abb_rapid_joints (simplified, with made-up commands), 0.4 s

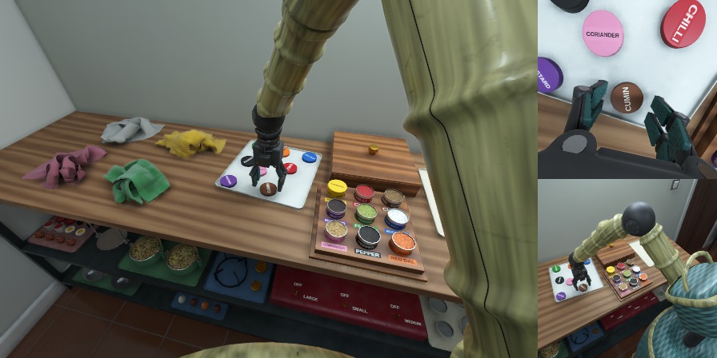R joints 142 -13 15 102 1 -38 34, 714 15 865, 0 0 -100, -26 -97 0, 71. Torso joints 526. Base. Head 1 41. Camera 135 1 1382, 75 2 -66, 2 -100 0
MoveAbsJ [142.3,-13.2,15.4,102.0,1.1,-38.4,34.5], v10, fine, tool0;
g_MoveTo 71.5;
Set_torso [525.8];
Set_base [0.0,0.0,0.0];
Set_head [1.2,41.2];

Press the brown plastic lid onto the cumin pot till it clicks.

MoveAbsJ [141.9,-13.3,15.3,102.1,1.1,-38.0,34.5], v20, fine, tool0;
